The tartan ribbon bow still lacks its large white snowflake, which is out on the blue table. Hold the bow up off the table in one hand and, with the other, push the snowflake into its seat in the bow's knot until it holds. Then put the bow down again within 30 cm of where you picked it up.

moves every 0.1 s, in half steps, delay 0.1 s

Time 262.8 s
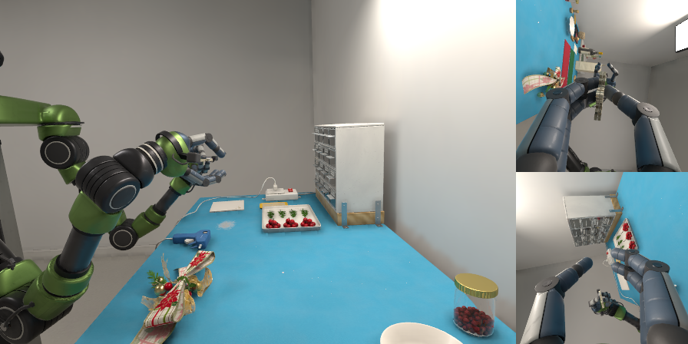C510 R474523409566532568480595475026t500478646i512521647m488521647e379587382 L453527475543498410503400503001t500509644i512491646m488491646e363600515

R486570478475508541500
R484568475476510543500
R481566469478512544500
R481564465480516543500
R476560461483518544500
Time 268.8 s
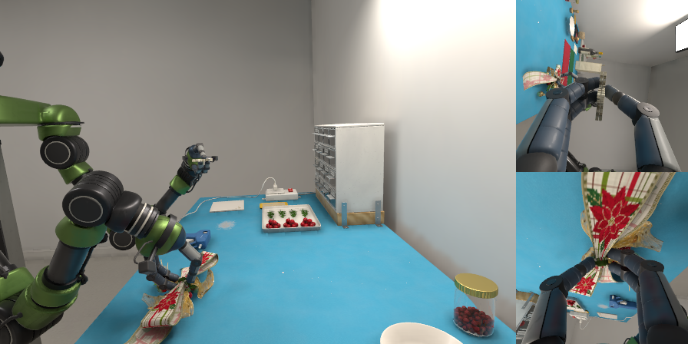C510 R455577384516593532402518499017t500482646i512516647m488516647e372592382 L453527475543498410503400503001t500509644i512492646m488491646e363600515

Ri500494499m500493499
Rt500501500i500498499m500493499
Rt500501500m500494500
Rt500501500m500494500
Rt500501500m500493499
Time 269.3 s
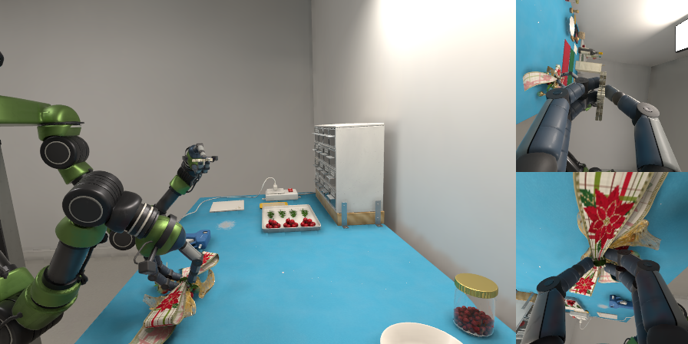C510 R454577384516593532402518499014t500479646i512512647m488509647e372592382 L453527475543498410503400503001t500509644i512492646m488491646e363600515

Rm500492499
Rt500506498i500497499m500494497
Rt500513496i500492497m500490495
Rt500519492i500487495m500485492
Rt500519492i500487495m500484492
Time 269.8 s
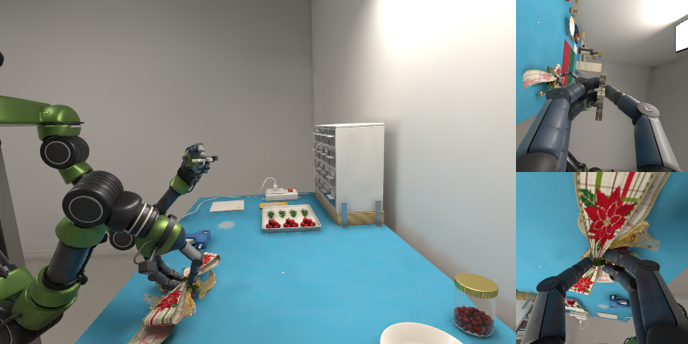C510 R454577384516593532402518499013t500479646i512511646m488506648e372592382 L453527475543498410503400503001t500509644i512492646m488491646e363600515

Rt500513496i500491497m500489495
hold
Rt500511496
hold
hold
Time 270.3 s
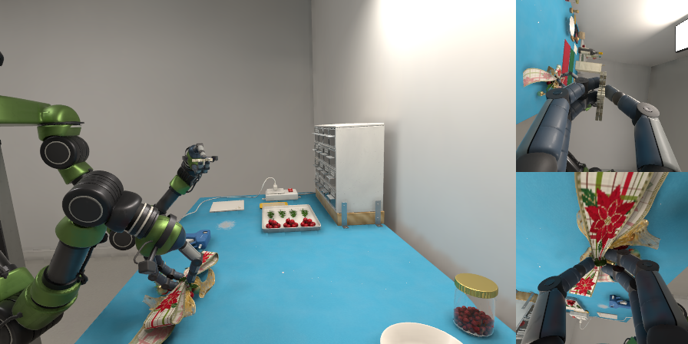C510 R455577384516593532402518499009t500482645i512511647m488505647e372592382 L453527475543498410503400503001t500509644i512492646m488491646e363600515

hold
hold
hold
hold
hold
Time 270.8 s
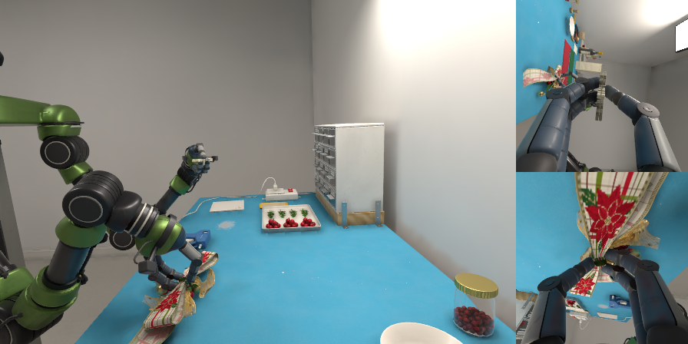C510 R454577384516593532402518499009t500482645i512511647m488505647e372592382 L453527475543498410503400503001t500509644i512492646m488491646e363600515

hold
hold
Rt500514495i500489495m500487494
Rt500521490i500483492m500482490
R498494501t500523490i500482492m500481490
R498488501
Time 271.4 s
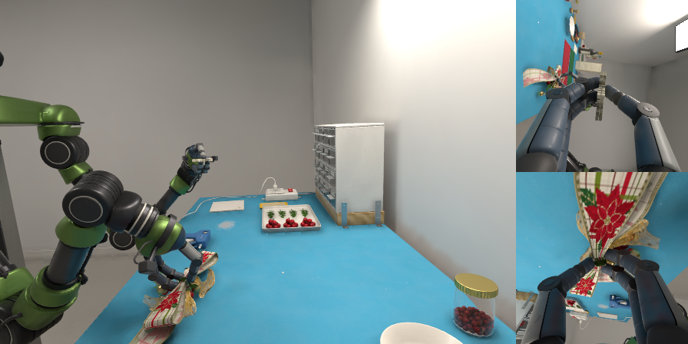C510 R454577384516593532402518499007t500482645i512511646m488503646e372592382 L453527475543498410503400503001t500509644i512492646m488491646e363600515

R499478503t500522490
R498468505i500481491
R500454509
R504444511
R504454511
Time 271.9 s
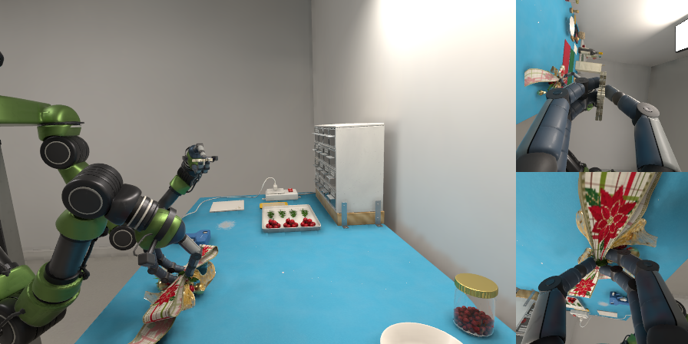C510 R455573385516593532402518499005t500484644i512511647m488501645e375590382 L453527475543498410503400503001t500509644i512492646m488491646e363600515

hold
hold
hold
hold
Lt500476487i500526485m500526484
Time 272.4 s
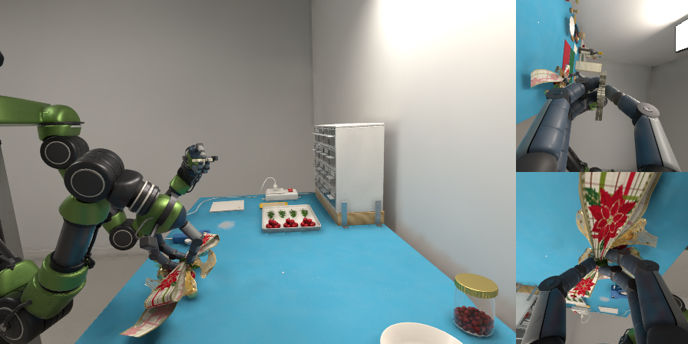C510 R455567386516593532402518499005t500484644i512511647m488500645e379587382 L453527475543498410503400503001t500509644i512492646m488491646e363600515

hold
hold
hold
hold
hold
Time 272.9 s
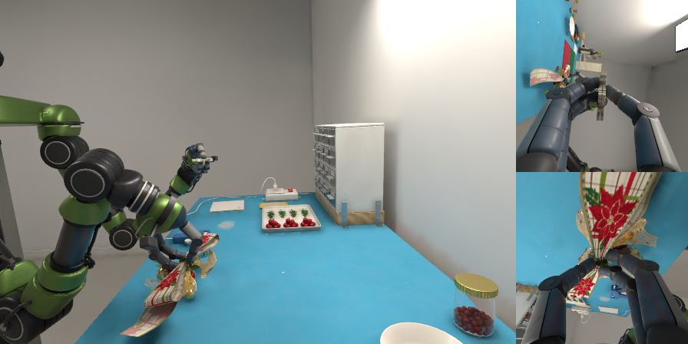C510 R455567386516593532402518499005t500484644i512511647m488500645e379587382 L453527475543498410503400503001t500509644i512492646m488492645e363600515

hold
hold
hold
hold
hold
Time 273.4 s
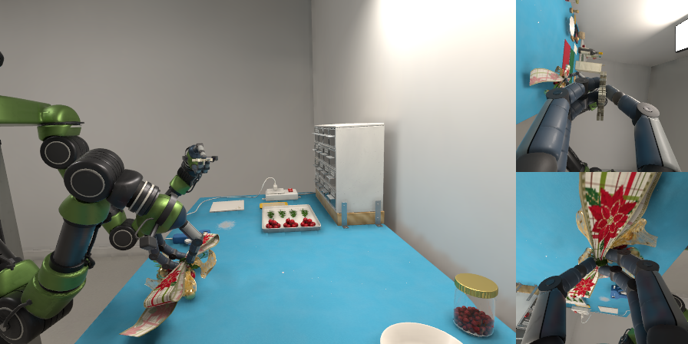C510 R455567386516593532402518499005t500484644i512511647m488500645e379587382 L453527475543498410503400503001t500509644i512492646m488492645e363600515

hold
hold
hold
hold
hold
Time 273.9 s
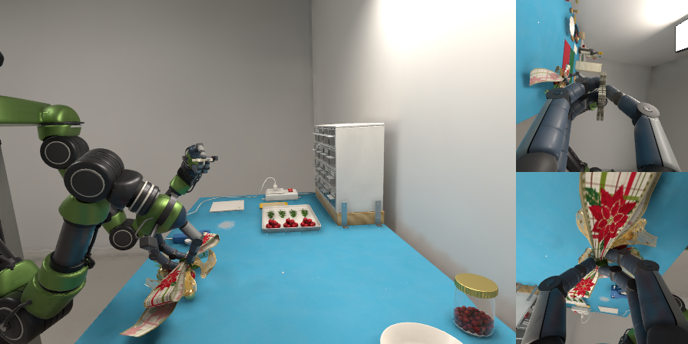C510 R455567386516593532402518499005t500484644i512511647m488500645e379587382 L453527475543498410503400503001t500509644i512492646m488492645e363600515

hold
hold
hold
hold
hold
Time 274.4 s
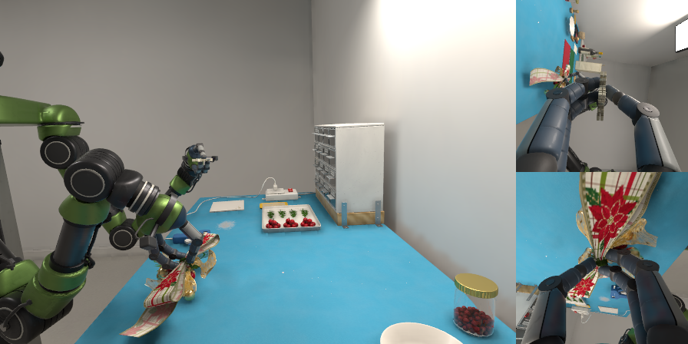C510 R455567386516593532402518499005t500484644i512511647m488500645e379587382 L453527475543498410503400503001t500509644i512492646m488492645e363600515

hold
hold
hold
hold
hold
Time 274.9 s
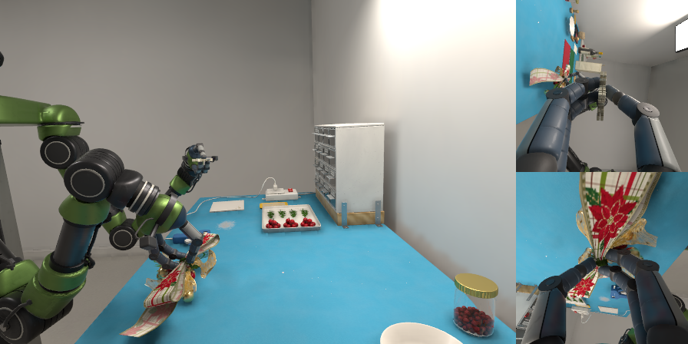C510 R455567386516593532402518499005t500484644i512511647m488500645e379587382 L453527475543498410503400503001t500509644i512492646m488492645e363600515

hold
hold
hold
hold
hold
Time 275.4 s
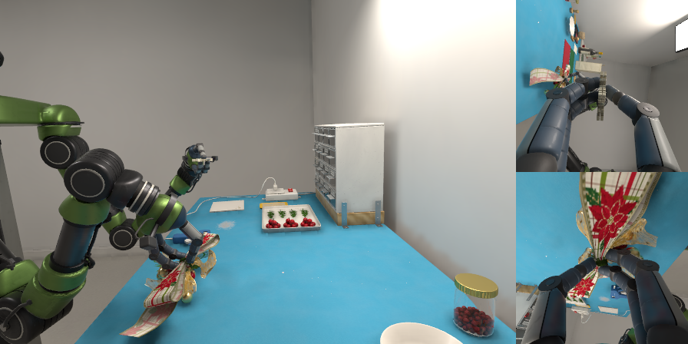C510 R455567386516593532402518499005t500484644i512511647m488500645e379587382 L453527475543498410503400503001t500509644i512492646m488492645e363600515

hold
hold
hold
hold
hold
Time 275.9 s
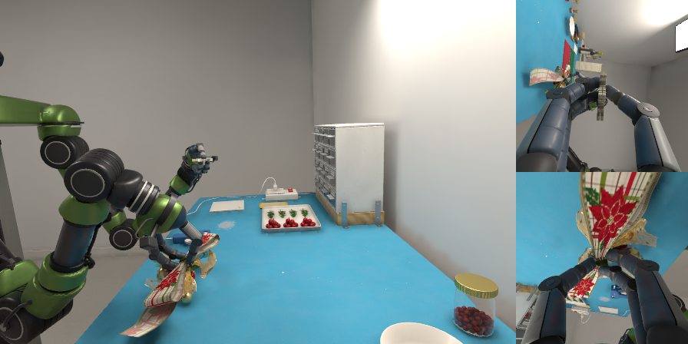C510 R455567386516593532402518499005t500484644i512511647m488500645e379587382 L453527475543498410503400503001t500509644i512492646m488492645e363600515

hold
hold
hold
hold
hold
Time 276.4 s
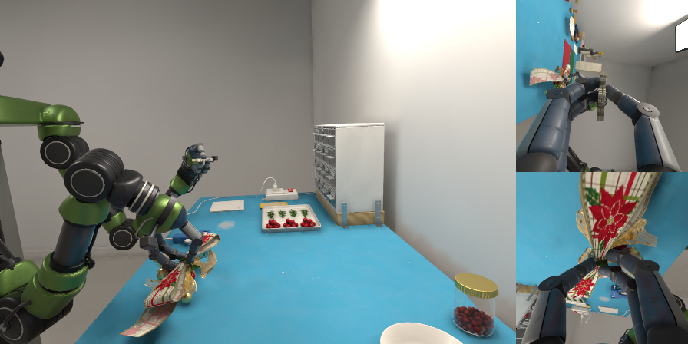C510 R455567386516593532402518499005t500484644i512511647m488500645e379587382 L453527475543498410503400503001t500509644i512492646m488492645e363600515

hold
hold
R499454510
R498414517499500498500
R500404521493490492500
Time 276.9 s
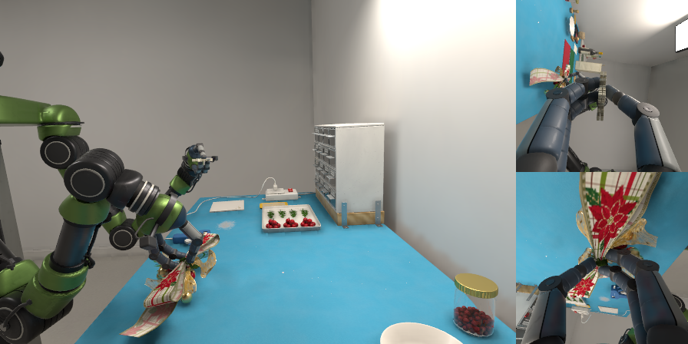C510 R455567386516593532402518499005t500484644i512511647m488500645e379587382 L453527475543498410503400503001t500509644i512492646m488492645e363600515

R499426519489478488500
R501454518486468483500
R501466515484462479500
R503472514482462476500
R503474514482462476500
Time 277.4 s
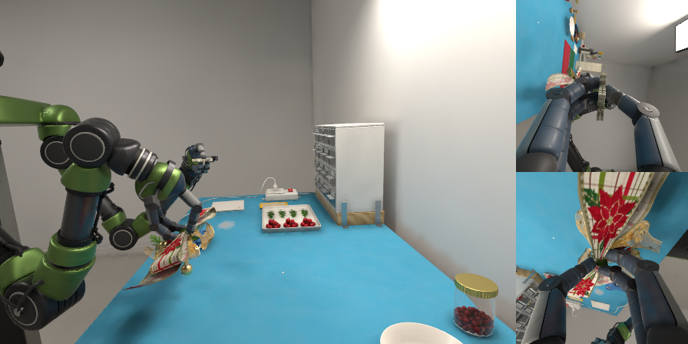C510 R456553390520594528405525484005t500484644i512511647m488500645e387579381 L453527475543498410503400504001t500509644i512492646m488492645e363600515

R504474516481462474500
R504474516481462474500
R504474516481462474500
R505474518483462473500
R506474519483464473500
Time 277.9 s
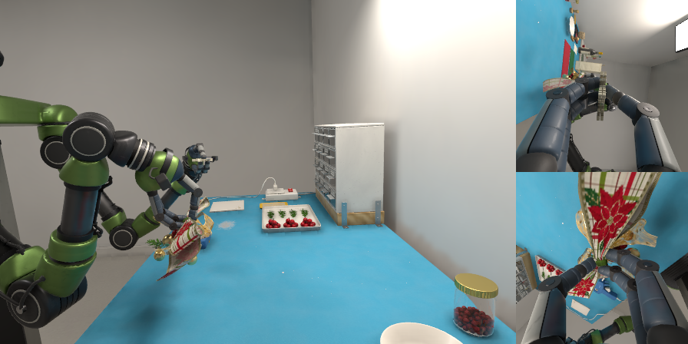C510 R457548393530593522418537456004t500484644i512511647m488500645e388578382 L453527475543498410503400503001t500509644i512492646m488492645e363600515

R504474520482464471500
R505474522482464471500
R503476523484464470500
R504476525486464469500
R503478526486464469500
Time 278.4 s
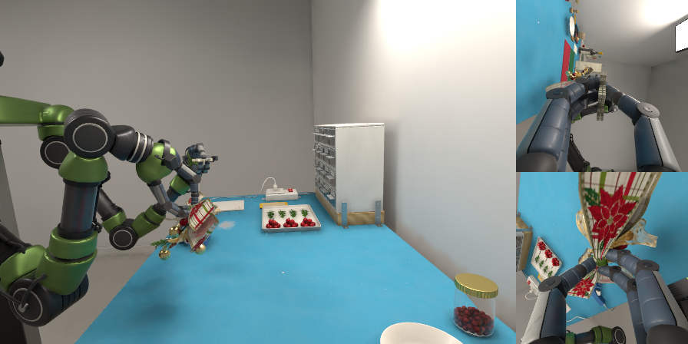C510 R459543397542588519441543432003t500484644i512512647m488498644e388578382 L453527475543498410503400503001t500509644i512492646m488492645e363600515

R502478529485464467500t500522490i500479490m500488493
R500480530485466467500t500520491i500480491m500489494
R499480532486466466500
R498480533489466467500
R498482533489466467500
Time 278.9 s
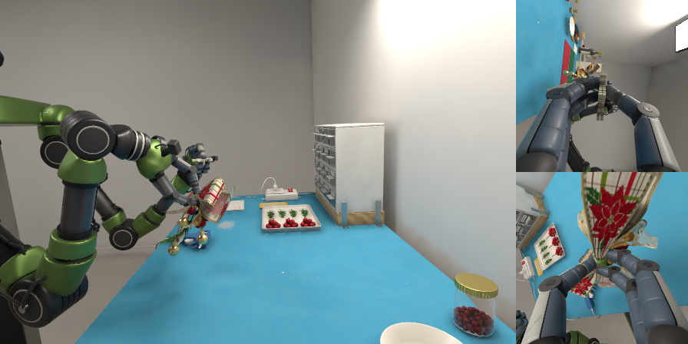C510 R460538402556580522469545416003t500485644i512512647m488497644e387579383 L453527475543498410503400503001t500509644i512492646m488492645e363600515

R496484534491466466500t500522490i500479490m500488493
R493484538490466465500t500521490
R491484539492466464500t500520491i500480491m500489494
R488486541493466463500
R485486540494468464500
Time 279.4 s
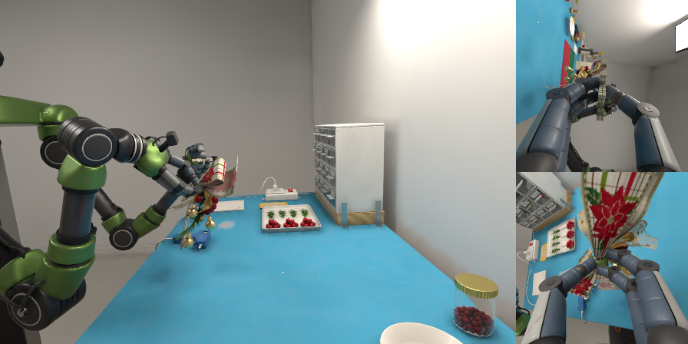C510 R460535410567567531500542409003t500485644i512512647m488497644e385582384 L453527475543498410503400503001t500509644i512492646m488492645e363600515

R482488542496468463500
R480486543498468462500
R477488542500468462500
R475488541501468461500
R470486541503470460500
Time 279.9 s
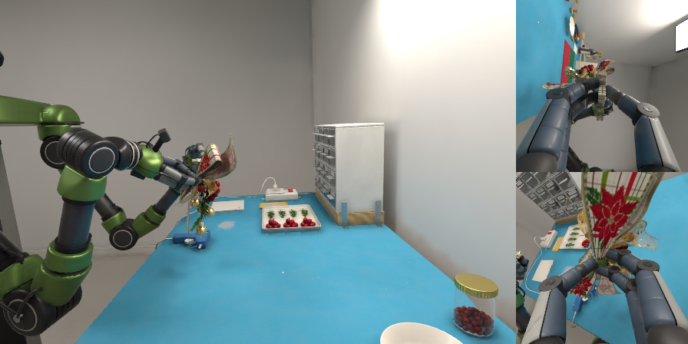C510 R457532418574550545531535412003t500485644i512512647m488497644e381586386 L453527475543498410503400503001t500509644i512492646m488492645e363600515

R468486542506470460500
R463484541506472460500
R464484538507474462500
R471488527505482472500
R483492514505490484500
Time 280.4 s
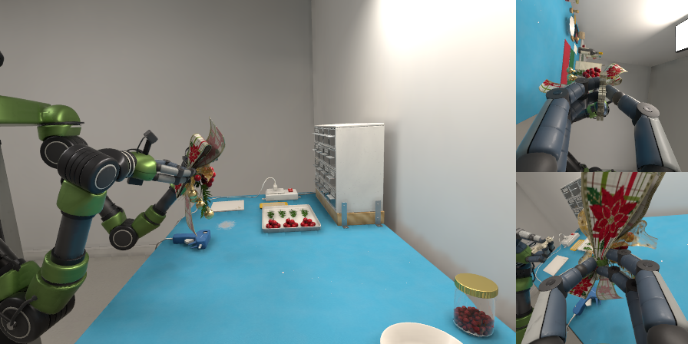C510 R451529427574528561556525421003t500485644i512512647m488497644e375591387 L453527475543498410503400503001t500509644i512492646m488492645e363600515

hold
hold
hold
hold
hold
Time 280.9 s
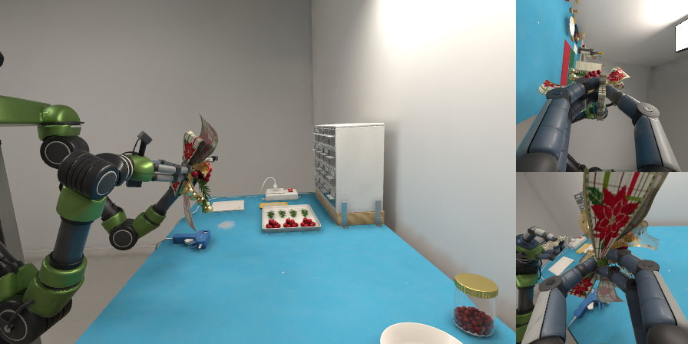C510 R449528429573521565561523424003t500485644i512512647m488497644e373592388 L453527475543498410503400503001t500509644i512492646m488492645e363600515

hold
hold
hold
hold
hold
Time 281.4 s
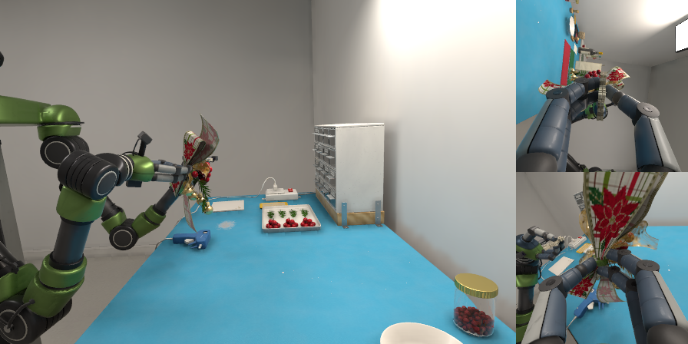C510 R449528429573521565561523424003t500485644i512512647m488497644e373592388 L453527475543498410503400504001t500509644i512492646m488492645e363600515

R498498501
hold
hold
hold
hold
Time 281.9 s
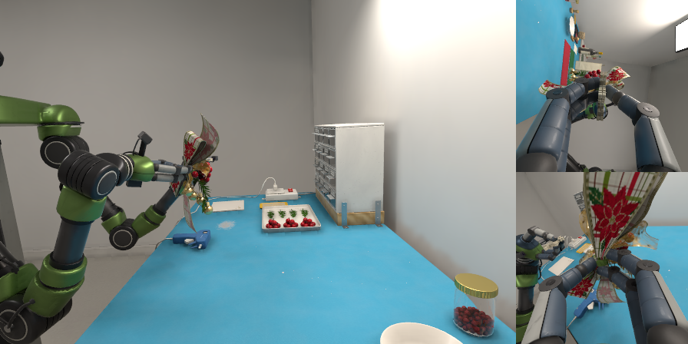C510 R449528429573521565561523424003t500485644i512512647m488497644e373592388 L453527475543498410503400504001t500509644i512492646m488492645e363600515

R510506490495506512500
R521514480491512525500
R528520469491518537500
R531522465491520541500
R527522462491522541500
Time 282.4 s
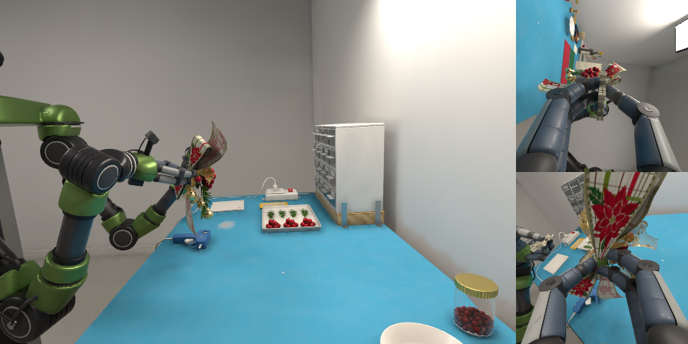C510 R453531426573534559553527420003t500485644i512512647m488497644e376590387 L453527475543498410503400504001t500509644i512492646m488492645e363600515

R525520462492524541500
R520520462495526541500t500521490i500479490m500488493
R517520461495526541500t500520491i500480491m500489494
R513520461497526540500
R510522460497526540500
